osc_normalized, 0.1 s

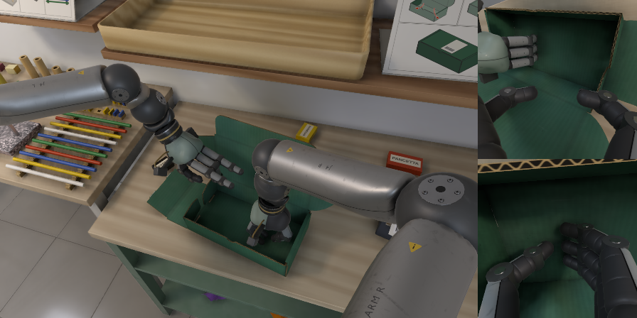R 524 -113 19, 1 2 -100, 13 99 2, 8, tips 0 -14 142, 23 12 145, 0 12 145, -23 13 145. L 552 55 144, -7 -52 -85, 13 84 -53, 43, tips 0 31 129, 23 -102 130, 0 -30 131, -23 -99 132. Base. Camera 142 -216 763, 61 27 -75, 35 -94 -6

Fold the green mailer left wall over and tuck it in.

[0.000, 0.000, 0.000, 0.000, 0.000, 0.000, 0.84, 0.000, 0.000, 0.000, 0.000, 0.000, 0.000, 0.000, 0.000, 0.000, 0.000, 0.000, 0.000, 0.021, 0.137, -0.007, 0.084, -0.014, -0.002, 0.31, 0.000, 0.000, 0.000, 0.000, 0.000, 0.000, 0.000, 0.000, 0.000, 0.000, 0.000, 0.000, 0.000, 0.000, 0.000]
